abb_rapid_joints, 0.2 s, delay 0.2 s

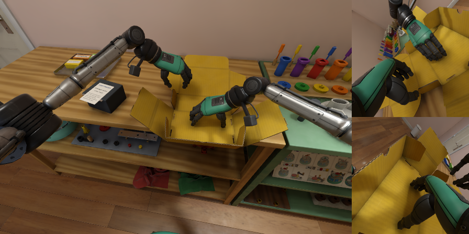R joints 67 34 -73 85 92 -57 -54, 511 -29 875, 13 2 -99, -2 100 2, 95, tips 13 -10 123, 21 102 125, 4 99 125, -12 101 121, -28 100 104. L joints 65 32 -49 73 88 -69 -65, 605 103 970, 27 -8 -96, -5 99 -10, 40, tips 15 -19 124, 21 -74 125, 4 -74 125, -12 -75 121, -28 -77 110. Torso joints 282. Base. Head 10 43. Camera 114 14 1336, 66 13 -74, 17 -98 -1
T_ROB_R: MoveAbsJ [66.7,34.1,-73.2,85.0,91.7,-57.1,-53.6], vmax, fine, tool0;
T_ROB_R: g_MoveTo 95.5;
T_ROB_R: Set_thumb [13.3,-9.9,123.1];
T_ROB_R: Set_index [21.0,101.7,125.1];
T_ROB_R: Set_middle [3.8,99.4,124.5];
T_ROB_R: Set_ring [-12.1,100.9,121.2];
T_ROB_R: Set_little [-27.6,100.4,104.4];
T_ROB_L: MoveAbsJ [65.0,31.7,-49.3,73.1,88.1,-69.2,-65.4], vmax, fine, tool0;
T_ROB_L: g_MoveTo 40.4;
T_ROB_L: Set_thumb [14.9,-18.9,124.4];
T_ROB_L: Set_index [20.7,-74.3,125.4];
T_ROB_L: Set_middle [3.7,-74.4,125.0];
T_ROB_L: Set_ring [-12.4,-75.2,121.4];
T_ROB_L: Set_little [-27.7,-77.3,109.7];
Set_torso [282.1];
Set_base [0.0,0.0,0.0];
Set_head [10.1,43.0];

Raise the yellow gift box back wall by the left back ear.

T_ROB_R: MoveAbsJ [65.7,33.2,-74.1,82.8,91.2,-56.6,-54.9], vmax, fine, tool0;
T_ROB_R: g_MoveTo 80.3;
T_ROB_R: Set_thumb [15.3,-5.3,124.4];
T_ROB_R: Set_index [21.2,98.6,125.9];
T_ROB_R: Set_middle [3.9,99.7,125.3];
T_ROB_R: Set_ring [-12.1,101.1,121.1];
T_ROB_R: Set_little [-27.5,100.5,104.7];
T_ROB_L: MoveAbsJ [62.7,30.4,-49.6,70.1,87.7,-67.1,-68.6], vmax, fine, tool0;
T_ROB_L: g_MoveTo 27.8;
T_ROB_L: Set_thumb [15.0,-26.1,124.4];
T_ROB_L: Set_index [20.7,-66.9,125.4];
T_ROB_L: Set_middle [3.7,-67.6,125.0];
T_ROB_L: Set_ring [-12.4,-67.8,121.4];
T_ROB_L: Set_little [-27.8,-73.4,109.7];
Set_torso [281.3];
Set_head [10.1,42.9];
